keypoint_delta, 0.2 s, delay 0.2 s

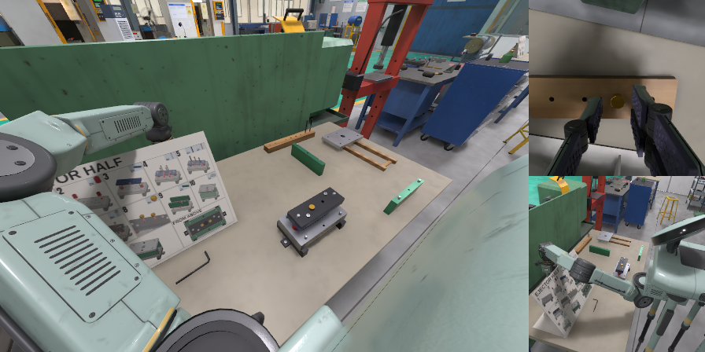R -327 456 493, -1 100 0, 71 0 70, 29. Base. Camera 504, 0 67 74, 100 0 0

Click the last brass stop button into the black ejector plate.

R500512500500500500500500500 B500500500
